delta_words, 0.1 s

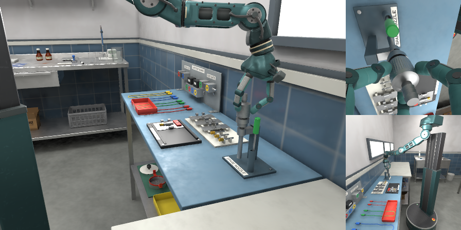R 207 216 712, -27 96 8, -92 -28 28, 37, tips 0 -28 153, 24 14 153, -22 13 152. Base. Camera 406, 0 32 95, 100 0 0

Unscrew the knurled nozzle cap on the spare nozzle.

R right 1 cw 10 open 3t500499499i502501499m498501499 B500500500
